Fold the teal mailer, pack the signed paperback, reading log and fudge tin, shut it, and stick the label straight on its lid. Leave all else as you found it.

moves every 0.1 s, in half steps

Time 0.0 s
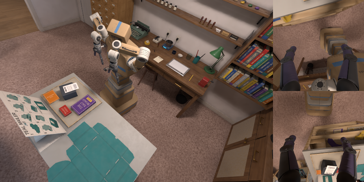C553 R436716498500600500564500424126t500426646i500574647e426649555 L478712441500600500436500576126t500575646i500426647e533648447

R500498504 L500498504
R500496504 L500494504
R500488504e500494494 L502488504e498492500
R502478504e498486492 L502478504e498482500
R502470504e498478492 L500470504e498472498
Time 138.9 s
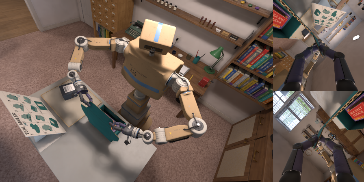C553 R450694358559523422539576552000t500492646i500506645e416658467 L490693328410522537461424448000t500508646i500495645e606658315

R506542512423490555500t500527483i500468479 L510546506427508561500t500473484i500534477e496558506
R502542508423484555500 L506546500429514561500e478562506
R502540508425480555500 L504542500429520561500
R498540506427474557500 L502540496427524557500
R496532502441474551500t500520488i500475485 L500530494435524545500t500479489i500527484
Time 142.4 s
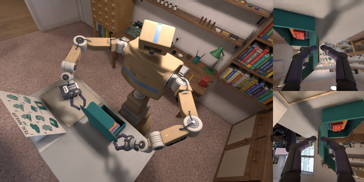C553 R429719363539570440584499555010t500487646i500514646e418651459 L498718309432569525466501406009t500514646i500488647e596650315

Rt500504500i500496500 L500498506t500496500i500506500
Rt500504500i500495500 Lt500496500i500506499
R506498504500504500500t500504500i500495500 L502498506500496498500t500496500i500506499
R530500518508526504500t500504500i500495500e496486522 L510502532498474490500t500496500i500501499
R554500533516550506500t500501500i500499500 L519502560496450484500t500495497i500508496
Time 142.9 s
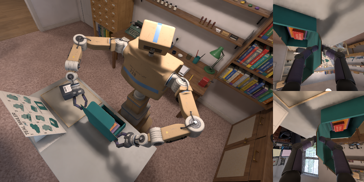C553 R433719365529573438591499542001t500490647i500508647e417650462 L499719312433573514480501402001t500510647i500493646e598650315

R566498531518562506500t500510495i500486493 L517498568496438482500t500485492i500522488
R562498515520566504500t500521488i500473483 L503494562498434480500t500476485i500533478
R560496497520568502500t500528482i500466476 L485494558502432478500t500473484i500534477e390456514
R558496483520570500500i500470480e550454373 L471494554504430480500t500473484i500531479e356448532
R556496475522572496500t500527484i500470480e574452353 L463496549506428480500e339454554
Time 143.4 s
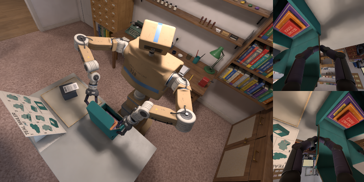C553 R447719367490584447598500481000t500492645i500505644e422642449 L498719326451584478541501409000t500509645i500497644e581641318

R552500473518564496500t500525485e584466365 L461500543506436484500t500475485e353470566
R544512493500536502500i500469479 L483512540498464500500
R536524518482502508500 L512524536488498516500
R532536530476486510500 L524534532484514522500
R526542528476484510500 L524540526486514524500
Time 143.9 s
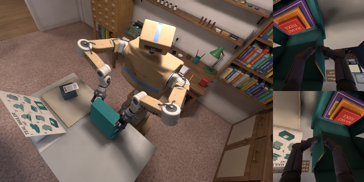C553 R455724369477578442593500464000t500492644i500506645e431641434 L498724335448578465556500417000t500509644i500495645e564641324

R514544528480486508500 L526540516488514522500t500476486i500533477
R504538526484488506500i500467477 L526534506492512516500
R500524516490494504500 L518520502496506508500
R500512506 L508508502
Rt500521488i500466476 L504500502
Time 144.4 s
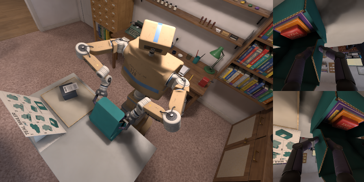C553 R455729373478570432595500470000t500495643i500507645e425652440 L501729336439570464551500414000t500507644i500495646e569651320

Lt500478487i500534475
hold
hold
hold
hold
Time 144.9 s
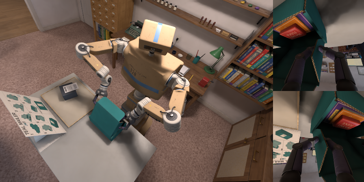C553 R455729373478570432595500470000t500494644i500507646e425652440 L502730336439571464550500414000t500506643i500495646e569651320

L504496504500502500500t500484491i500527483
L508494506t500494497i500510495
L510494506500502500500t500501500i500500499
R502502504502498500500 L510492508500504498500i500501500
L516488510504512496500t500502500i500500499
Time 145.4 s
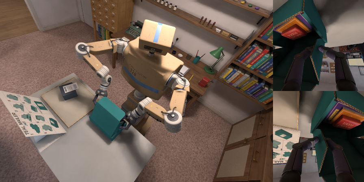C553 R456729373479570432595500470000t500494644i500507646e425652440 L503729337438571467548500412001t500508644i500491647e571650320

L524482516508524496500t500501500i500502499
L534474522514538494500t500507500i500493498
L538468525520548492500t500506501
L532468516518546494500t500508502i500492498e606490491
Rt500521488i500464474 L522470504516540494500t500507502i500492499
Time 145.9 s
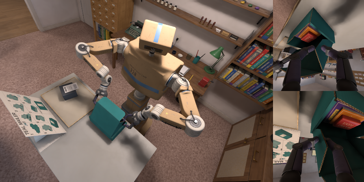C553 R456729373479570432595500470000t500494644i500507646e425652441 L511723342436577499515511402019t500517645i500481646e597649315

L514472494514532494500t500507501i500492499
L510476486512526496500t500508500i500494500
L508478484510524496500i500498501
L506478484510524496500t500506500i500497501
L506476482510524496500
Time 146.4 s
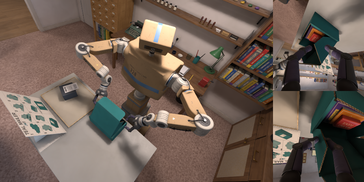C553 R456729373479570432595500470000t500494644i500507646e425652441 L514717338442578522492521403037t500527646i500473646e607646316

L506478484510524496500t500505500i500495500
L508478484510524496500
L506478484508524496500t500505500i500495500
L504478486508524496500i500496500
L502480486510522494500t500505500i500495500
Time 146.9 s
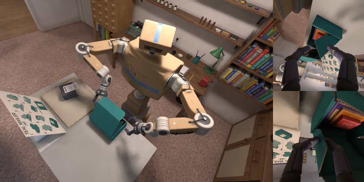C553 R456729373479570432595500470000t500494644i500507646e425652441 L516712334452577541471530409049t500533646i500467646e605644316

L498480486510524494500
L494480488508524496500t500505500i500494500
L490480490508522496500t500504500i500496500
L486480492508522496500t500506500i500494500
L482480492510524496500
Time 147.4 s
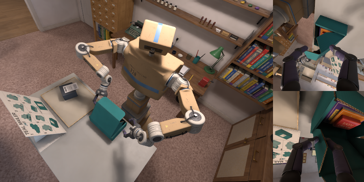C553 R456729373479570432595500470000t500494644i500507646e425652441 L514707330465575557454539420064t500541646i500460646e592639316

L480482494510522496500t500504500i500495500
L474484502508520496500i500497500
L466486514506518496500t500499500i500501500
L447494539502512498500
L435502561498504500500
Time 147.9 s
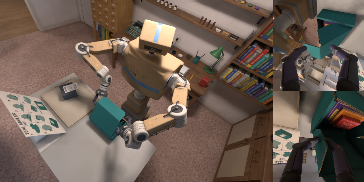C553 R456729373479570432595500470000t500494644i500507646e425652441 L503704334477572566443545431067t500542646i500459646e571637322

L455504549
L486500520
Rt500520489i500463474
hold
hold
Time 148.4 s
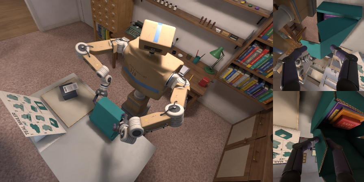C553 R456729373479570432595500470000t500494644i500507646e425652441 L499705338477572565443544431066t500542646i500459646e568638323

hold
L502498504
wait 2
R504502506t500511495i500479489 L490500516t500499500
R506500510t500501500i500499500 L480500526498500502500i500501500
R508498512t500498500i500502500 L476500530496500502500t500496500i500507500
R510496512t500500499i500500499 L476500530496500502500t500499500i500501500
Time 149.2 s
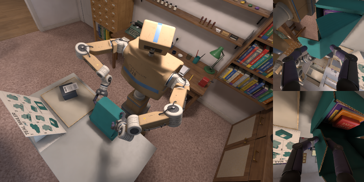C553 R456729374479570432596500470000t500492645i500509647e425652440 L495705342476573564443543430063t500540646i500461646e566639323

R514492516502500496500t500499499i500501499 L476500530t500495500i500506500
R518486522504500492500t500501499i500500499 L478502528498500502500t500499500i500499500
R523474538504502482500t500492500i500508500 L478504528496500502500
R519466550506504472500t500489501e475470564 L482506528494500504500t500499500i500502500
R477476544508504464500t500491502i500507501e450494629 L490510524480500514500t500495500i500508500
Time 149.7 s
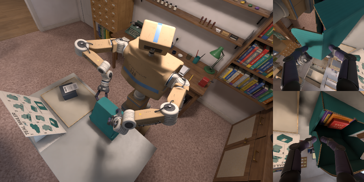C553 R460725382487575435594489469013t500484645i500514646e423646445 L489707349475574562442540429059t500538646i500462646e562640325

R432490529509502460500t500497501e448522675 L500512518466500524500t500491499i500514498
R412504495507500454500e470530642 L506514514458500529500t500495500i500509499
R417516453507500450500 L510520514454502533500t500494499i500508499e550490481
R431526421507502450500 L512522508453502539500t500494499i500507499e548498483
R445532401507502452500 L512524506455502543500e544512483
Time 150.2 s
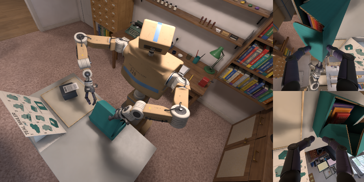C553 R442728376519579442581454464020t500481646i500518647e416652467 L489712352453583531436493423042t500530645i500471646e575638320

R459534401507502456500 L512524506461502541500
R467536410507504460500 L510522506465502540500
R483538422507504462500 L510524508467502538500
R525548434507504456500 L518538516465504542500
R557552453507504456500 L522548524467508546500
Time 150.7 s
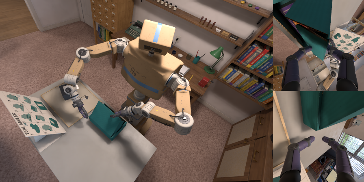C553 R438739354549569447556429458020t500481646i500518647e426666441 L490718354425566508446446435037t500528645i500474645e584651316

R546534479502504474500 L524556524473512546500
L524556516475512540500t500495500i500506500e574646519
L518546506482506526500t500493499i500508499
L512538504t500492499i500509499
L506526506500498498500t500490498i500511498
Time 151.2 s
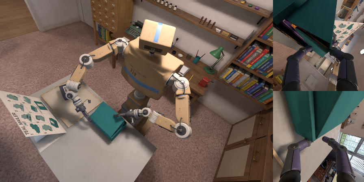C553 R444743351556564447547423456020t500481646i500518647e430672436 L495730359411545504459424450037t500529646i500475646e598679319

R502498502 L504520506508494486500t500489498i500512497
L504514508516490474500t500489497i500513496
L502512508522490466500t500488497i500514496
L500506504527494460500t500488497i500513496
L500500500533496456500e434404493
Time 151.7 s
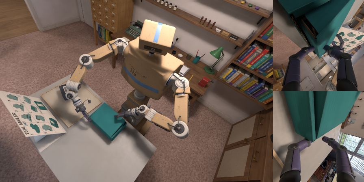C553 R444744350556564447547423456020t500481646i500518647e430672436 L496734361423563509447445436023t500521645i500482645e588668316

L502500496535496454500t500490497i500512496
L502500496537496453500t500493498i500511497
L502500496537498453500t500499500i500503500
L502500496539498455500t500499500i500503499
L500504498541498457500t500497500i500505499
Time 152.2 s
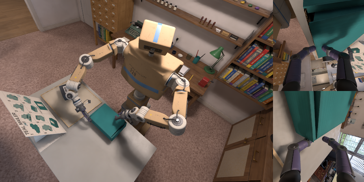C553 R444744351556564447547423456020t500481646i500518647e430672436 L497734361452581532436493423015t500517644i500486644e577654317

L500508500543498461500t500498500i500502500
L502512500542500465500t500501501i500498501
L502512500538500471500t500506502i500492503
L502508502524500484500t500508502i500490502
Lt500507502i500492502
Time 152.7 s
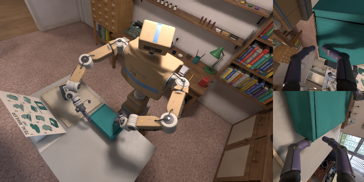C553 R444744350556564447547423456020t500481646i500518647e430672437 L497737361474576560441536428019t500518645i500482646e568659321

L502500502500500500500t500507502
Lt500507502
Lt500508502
Lt500509502
hold
Lt500510503
R504496504 Lt500510503
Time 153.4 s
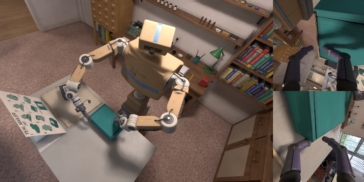C553 R444744351556564447547423456020t500481646i500518647e430672436 L497737361474576560441537428026t500520645i500478647e568659321

R504494504 Lt500511503
L500502500t500511503
Lt500512503
Rt500500501
Lt500509503i500502500
R484478514496506498500 L502486498494496502500t500501501i500505499
R456450531490514496500 L504462496486492504500t500495499i500510497e518468492
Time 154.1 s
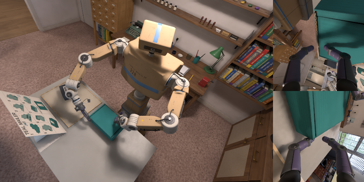C553 R441741352555563444545422456020t500481647i500518647e428671439 L497735361472577557442534426026t500523647i500480646e569658320

R443434555484520494500 L500452490482490506500t500484495i500519493e520460492
R451434577482520494500t500500499e452484623 L492458478482488506500t500478491i500528487e512464496
R461444591482520492500e466488630 L482474466482488506500t500500502i500498503e502476500
R463454595482520492500 L475484454482488508500t500500501i500500502e494480504
R463472601482522492500 L473492448482488506500t500503503i500492505
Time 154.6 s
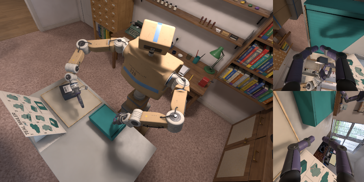C553 R427726373544549425532413462020t500481646i500518647e417667473 L492728351462584540449518416001t500511644i500493644e572649319

R467488604482520492500 L473492448482488506500t500497499i500505499
R469502606482520492500 L473494448482488506500t500499502i500500503
R471510608482520492500 L473494448482488506500t500498502i500501502
R473514608482520494500 L479494456484490506500t500498502i500501502
R471516608482520494500 L484494468488492506500t500495500i500503500
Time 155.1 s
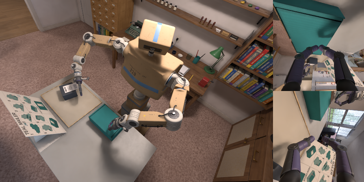C553 R417727402531534411519406471020t500481646i500518647e422668503 L485726338456587523458502409000t500509647i500493647e570647320

R471516606482520494500 L492494482t500494497i500509496
R471518608480520492500 Lt500485492i500522488
R471518608480520494500 L502498500498500500500t500485492i500524487
R473518608482520494500 Lt500492496i500513494
R473518606482520494500 Lt500498499i500504498
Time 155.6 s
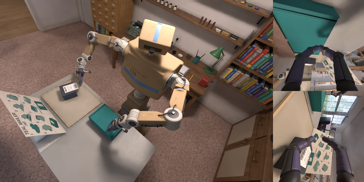C553 R407731430514518403509402483020t500481646i500518647e428669515 L484726336455587521459500409000t500506646i500495646e569647321

R473520604480520494500 L504498500
R479532570478524492500 Lt500498499
R488552516476528492500 Li500504498
R494550490480524494500
R500528494488514496500
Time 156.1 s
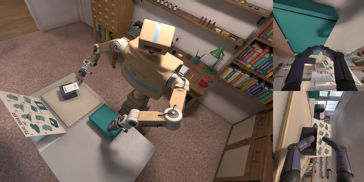C553 R401740440495501400501400499020t500481646i500518647e438695511 L484726336455587521459500409000t500507646i500494646e569647321

R504506500
hold
hold
Lt500498498
hold
R504496496 L506498498t500498499
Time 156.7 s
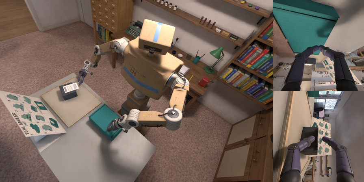C553 R401741440494500400500400500020t500481646i500518647e440698510 L484726336455587521459500409000t500508645i500495646e569647321

Li500503499
R504496498
hold
hold
R492500478500498500500e498502494
R481502458500496500500e496508482
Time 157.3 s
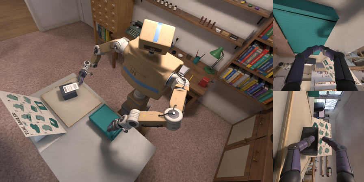C553 R400741438495500400500400500020t500481646i500518647e439698509 L484726336455587521459500409000t500508645i500494646e569647320

R481500458e492504480
R488498468i500499500
R496496480t500504499i500493498
R500496492502500500500t500502500i500498500
Rt500505498i500492497
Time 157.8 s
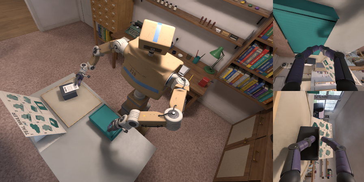C553 R397742430496500400500400500014t500484645i500514646e438698506 L484726336455587521459500409000t500508645i500494646e569647320

Rt500499501i500501501
Rt500499501i500502501
Rt500501501i500501501
Rt500504499i500494498
Rt500502500i500499500
